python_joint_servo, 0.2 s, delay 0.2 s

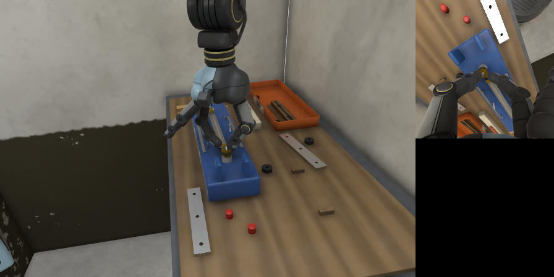R joints 42 31 38 120 -30 39 -94, 594 -96 121, 1 0 -100, -37 93 0, 12, tips 0 -19 176, 30 125 156, 0 16 178, -30 125 157. Torso joints 498. Camera 196 -490 455, 57 65 -50, 72 -69 -7
arm.servo_j([0.725, 0.541, 0.667, 2.097, -0.531, 0.675, -1.647])
arm.gripper.move(0.012)
arm.move_thumb(0.000, -0.019, 0.176)
arm.move_index(0.030, 0.125, 0.156)
arm.move_middle(0.000, 0.016, 0.178)
arm.move_ring(-0.030, 0.125, 0.157)
torso.move(0.498)

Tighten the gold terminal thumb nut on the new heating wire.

arm.servo_j([0.855, 0.610, 0.832, 2.099, -0.682, 0.728, -2.195])
arm.move_middle(0.000, 0.017, 0.178)
arm.move_ring(-0.030, 0.124, 0.157)
